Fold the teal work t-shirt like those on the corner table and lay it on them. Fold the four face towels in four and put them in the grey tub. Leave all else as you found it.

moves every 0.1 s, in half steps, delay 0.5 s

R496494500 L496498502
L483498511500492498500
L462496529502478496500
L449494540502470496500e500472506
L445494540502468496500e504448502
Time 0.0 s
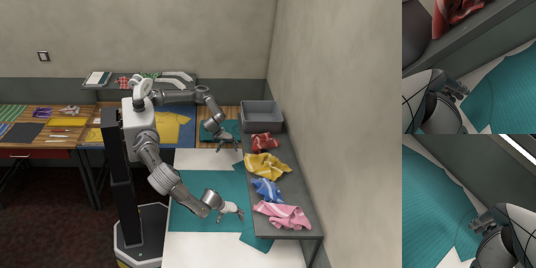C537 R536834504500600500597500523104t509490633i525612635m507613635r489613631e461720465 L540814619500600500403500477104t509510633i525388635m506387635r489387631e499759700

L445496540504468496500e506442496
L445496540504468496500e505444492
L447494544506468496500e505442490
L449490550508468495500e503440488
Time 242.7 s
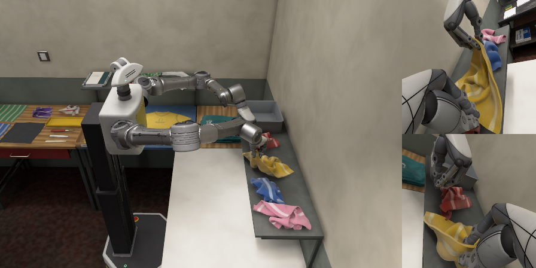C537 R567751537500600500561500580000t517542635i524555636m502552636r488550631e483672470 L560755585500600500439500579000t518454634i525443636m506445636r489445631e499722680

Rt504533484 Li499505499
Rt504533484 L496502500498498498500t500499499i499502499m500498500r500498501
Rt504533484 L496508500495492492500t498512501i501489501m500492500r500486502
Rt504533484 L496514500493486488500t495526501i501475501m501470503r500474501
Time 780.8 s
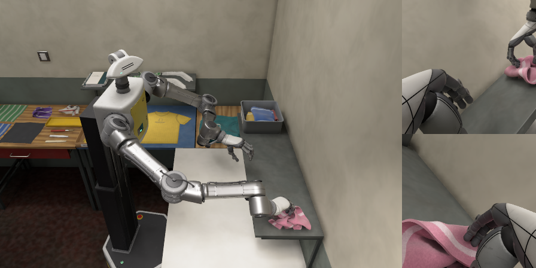C537 R589780468524596515581471550044t514521634i524581635m506581635r489581631e471723456 L553763542547586481420550533061t512488634i525410635m507410635r489410631e507747648

R496502504
hold
R494502504e511498511
R496504504
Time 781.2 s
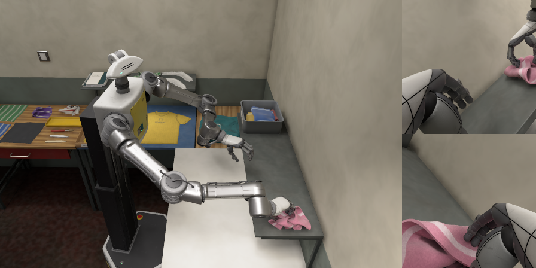C537 R588780468525596516581471550044t514521634i524581635m506581635r489581631e471723456 L553763542547586481420550533061t512488634i525410635m507410635r489410631e507747648

R496502504
R496502504
R496502502
Rm501500500
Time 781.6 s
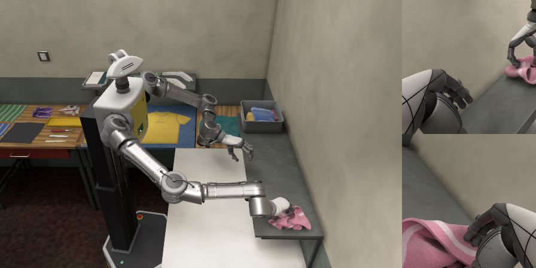C537 R589781468525596516581471550044t514521634i524581635m506581635r489581631e471724457 L553763542547586481420550533061t512488634i525410635m507410635r489410631e507747648

hold
hold
hold
R498498504t500503500i500497500m499497500r500496500
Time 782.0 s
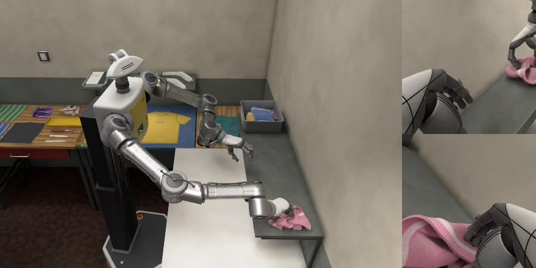C537 R588782469525596516581471550044t514521634i525581635m506581635r489581631e471723457 L553763542547586481420550533061t512488634i525410635m507410635r489410631e507747648

R500496506500500498500t501506500i500494500m499493500r500493500
R501496508t501509500i500491500m500490500r500490500
R501496508502500498500t501509500i500490500m500495500r500495500
R500496506502500496500t500503500i500496500m500495500r500495500
R500496506502500496500t500502500i500496500m500496500
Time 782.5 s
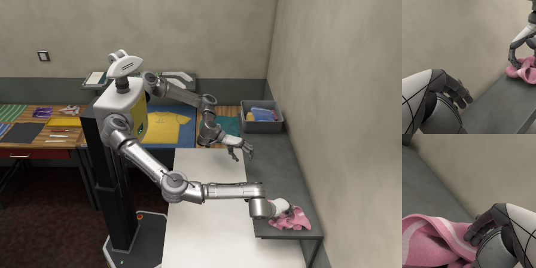C537 R589782468525596516581471550043t514521634i525581635m507581635r489581631e471724457 L553763542547586481420550533061t512488634i525410635m507410635r489410631e507747648

R500496506502500496500t500503499i500497499m500499499r500496500
R498496506502502496500t501516495i499490497m500496498r500495500
R498496506t502525492i499486496m500494498
R498496506t501519494i499490497
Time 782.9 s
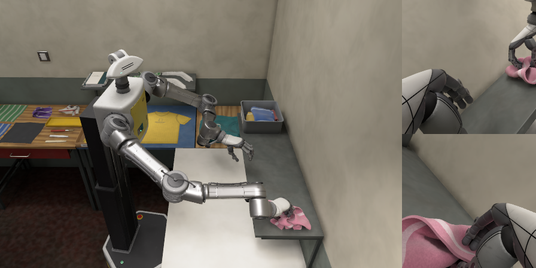C537 R590782469526595517581469550025t515530634i525571635m506572635r489572631e472724458 L553763542547586481420550533061t512488634i525410635m507410635r489410631e507747648

Rt499508498r500498500
Rt499503499i499496499r500497500
Rt498499501i500498500m500499501r500497500
Rt498496502i500499501m500500501r500497500
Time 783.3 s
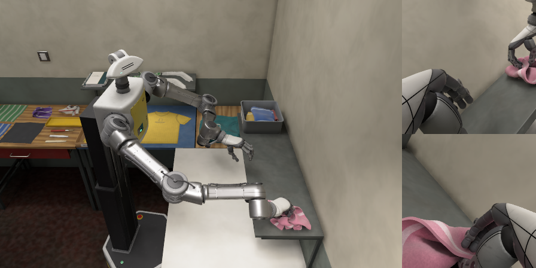C537 R591782470529594518580466549009t517540631i524563633m506568634r489567632e472725458 L553763542547586481420550533061t512488634i525410635m507410635r489410631e507747648

Rt498495502
Rt499496502r500498500
Rt499497501i500501500r500498500
Rt499497501m500500501
hold
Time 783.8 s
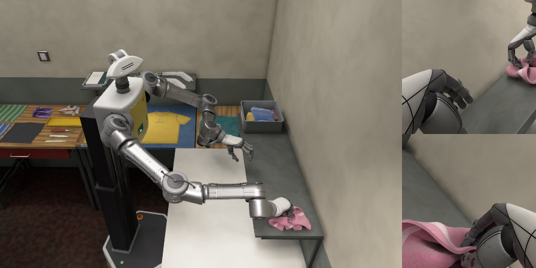C537 R591782470529594518580466549002t518545631i524562634m507565634r489563632e472725458 L553763542547586481420550533061t512488634i525410635m507410635r489410631e507747648

Rt499498501i501501501r500499500
hold
R496494504498500504500m500499500
R498490506493500513500i500499500r500499500
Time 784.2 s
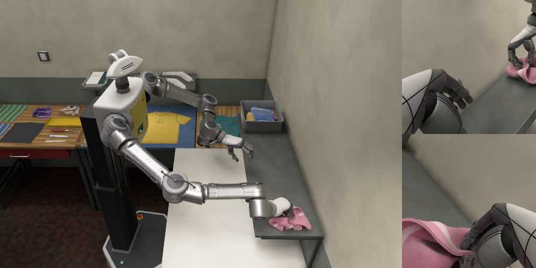C537 R591782470529594518580466549007t517540633i524562634m507565634r489560632e472725458 L553763542547586481420550533061t512488634i525410635m507410635r489410631e507747648

R500486506489498517500r500498500
R501484508489500517500m500499500
R496488506491500513500
hold
R494494502
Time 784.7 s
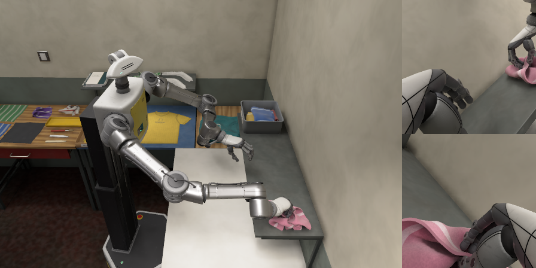C537 R591782470527595517581468549010t516537634i525563635m507565635r489559632e472725459 L553763542547586481420550533061t512488634i525410635m507410635r489410631e507747648

hold
hold
hold
hold
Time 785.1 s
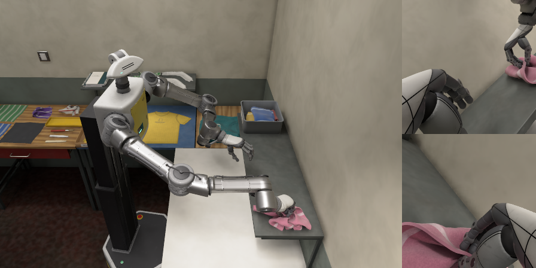C537 R591780470516598511583481552009t516537634i525562635m507564635r489557632e477720463 L553763542546586481420550533061t512488634i525410635m507410635r489410631e507747648

R496494504498500502500t501507498i499496499m500497499
R496492506t502518494i498490497m500494498
R498492506498500502500t503527488i498485494m499492496
R498494506t503527487i498485493m499492496r500499500
R499494508t503526488
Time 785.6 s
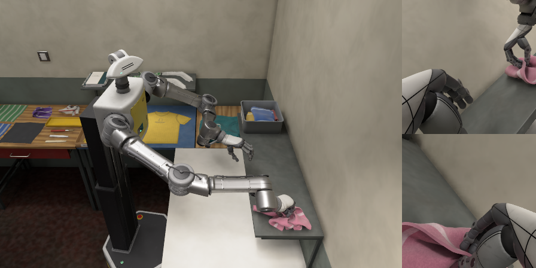C537 R591780470516598511583481552009t516537634i525562635m507564635r489557632e478719463 L553763542547586481420550533061t512488634i525410635m507410635r489410631e507747648

R499494508t503525488m500493497
Rt503525488
Rt503525488m500492497r500499500
Rt503525488
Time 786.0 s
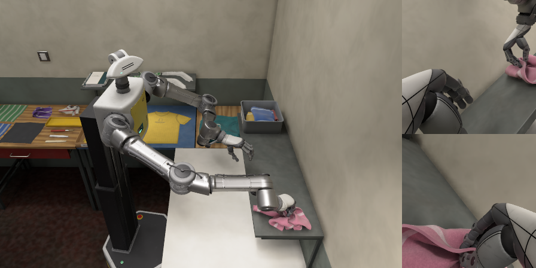C537 R592779470515598510584482552000t518543633i524558634m506560634r489557632e479719465 L553763542547586481420550533061t512488634i525410635m507410635r489410631e507747648

Rt503526488i497484493
Rt503526488
Rt503526488m500491496
Rt503526488r500499500
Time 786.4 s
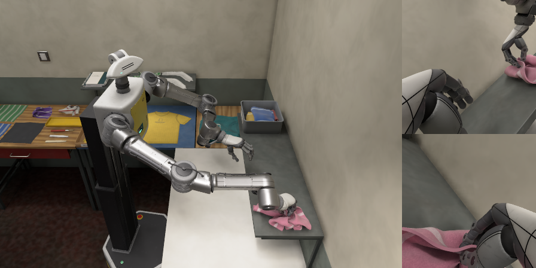C537 R593779471514598510584483552000t518545632i525558634m506560634r489556632e480719467 L553763542547586481420550533061t512488634i525410635m507410635r489410631e507747648

Rt503525488
Rt503526488
Rt503526488
R492494505t503526488
Rt503526487i494484493m500490495r500499499
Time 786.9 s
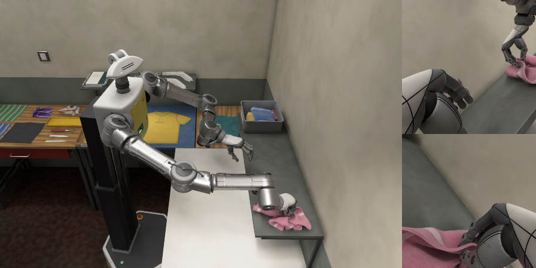C537 R593779471514598510584483552000t518546632i528557634m506561635r489555632e480719466 L553763542547586481420550533061t512488634i525410635m507410635r489410631e507747648

R492496505t503526487
Rt503526487r500499500
Rt503526487m499489496
Rt503526487
R492490503500502500500t503526487i494484493
R490482501500504498500t503527487m499489495r500499500
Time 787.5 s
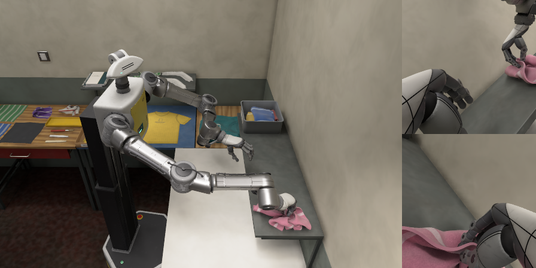C537 R592779471514598510584483552000t518546633i528557635m507561635r489554631e480718466 L553763542547586481420550533061t512488634i525410635m507410635r489410631e507747648

R486476499500506498500t503527487i494483493
R484476497500506498500t503527487
R486474497500506498500t503528487
R488476499502506498500t503528486i494483492m499489495r500499500
R488474501502504498500t503528486e493484490
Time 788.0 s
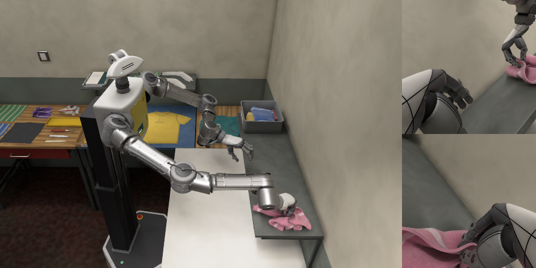C537 R592778471514598510584483551000t518546633i527557635m507560636r489554632e479718465 L553763542546586481420550533061t512488634i525410635m507410635r489410631e507747648

R488474499502504498500t503528486i496482492
R488474499500506498500t503528486
R486476497500506498500t503528486
R488480499t503528486i498481491
